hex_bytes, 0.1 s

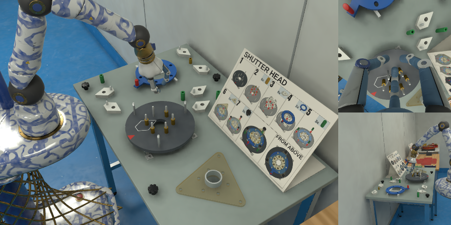R -78 856 1054, 19 96 19, 81 -4 -59, 27, tips 0 -22 147, 19 11 147, -19 11 146. Base. Camera 994, -3 69 73, 100 4 0

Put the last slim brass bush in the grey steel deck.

9377A58687F480F822CE6800800800800800800800800800800800800
